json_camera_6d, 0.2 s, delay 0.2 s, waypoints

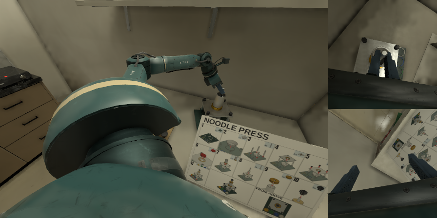R 382 183 141, 0 75 66, -40 -61 69, 110. L 314 -100 650, 64 61 46, -8 65 -75, 11. Base. Head 66 42. Camera 590, 0 -75 -66
{"right": {"position": [0.382, 0.183, 0.141], "rotation": [-0.917, 0.265, -0.298, -0.399, -0.609, 0.686], "gripper": 0.110}, "left": {"position": [0.314, -0.100, 0.650], "rotation": [0.764, -0.444, -0.468, -0.083, 0.652, -0.753], "gripper": 0.011}, "base": [0.000, 0.000, 0.000], "head": [1.159, 0.726]}

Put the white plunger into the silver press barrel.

{"right": {"position": [0.383, 0.182, 0.140], "rotation": [-0.917, 0.265, -0.298, -0.399, -0.609, 0.686], "gripper": 0.110}, "left": {"position": [0.314, -0.100, 0.649], "rotation": [0.764, -0.449, -0.464, -0.074, 0.653, -0.754], "gripper": 0.027}, "base": [0.000, 0.000, 0.000], "head": [1.159, 0.726]}
